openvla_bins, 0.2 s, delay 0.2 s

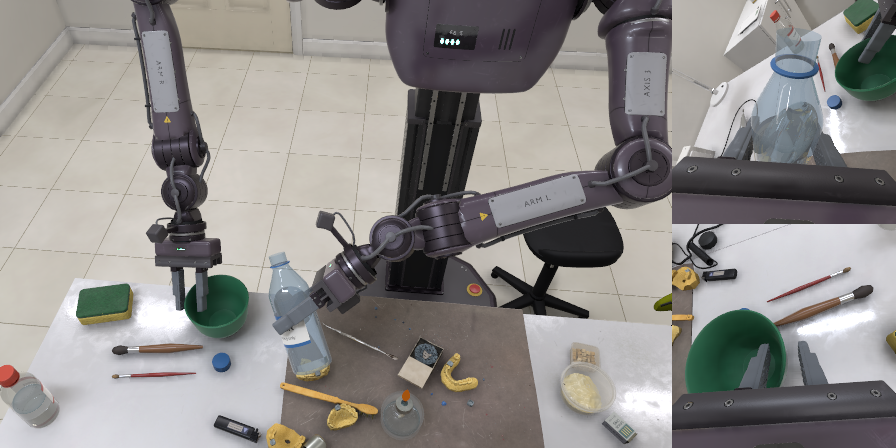R -268 147 1013, 2 99 13, -97 -1 25, 32. L -79 147 850, -80 60 10, 3 -12 99, 57. Camera 913, 0 -66 -75

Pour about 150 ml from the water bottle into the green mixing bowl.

128 128 128 128 128 128 69 128 128 128 128 128 128 121
